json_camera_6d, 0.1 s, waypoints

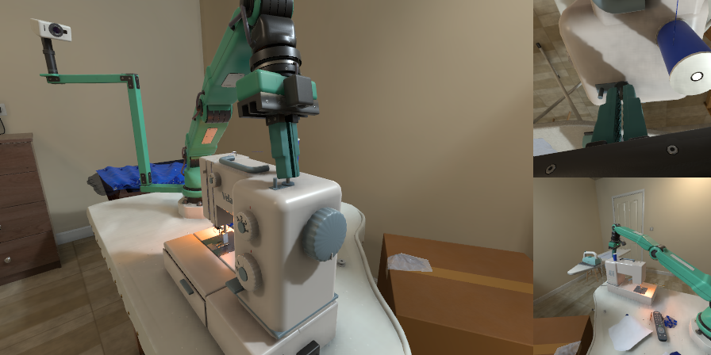R 29 -11 359, 12 99 3, 74 -11 67, 5. Camera 1148, 0 -96 -27
{"arm": {"position": [0.029, -0.011, 0.359], "rotation": [-0.665, 0.056, 0.745, 0.738, -0.106, 0.667], "gripper": 0.005}}

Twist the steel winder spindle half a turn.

{"arm": {"position": [0.028, -0.012, 0.359], "rotation": [-0.894, 0.092, 0.438, 0.432, -0.074, 0.899], "gripper": 0.004}}
